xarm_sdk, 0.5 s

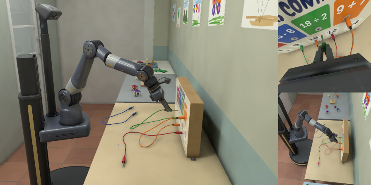R 543 -418 165, 51 -22 -83, -41 -91 0, 12. Base. Camera 21 -1516 612, 30 91 -29, 95 -31 1
arm.set_servo_cartesian([542.9, -417.6, 165.4, -179.8, -33.5, -24.0])
arm.set_gripper_position(96)
base.move(0.0, 0.0, 0.0)

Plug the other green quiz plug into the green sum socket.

arm.set_servo_cartesian([548.5, -420.0, 163.6, -179.8, -33.4, -20.1])
arm.set_gripper_position(0)
base.move(0.1, 0.0, 0.0)
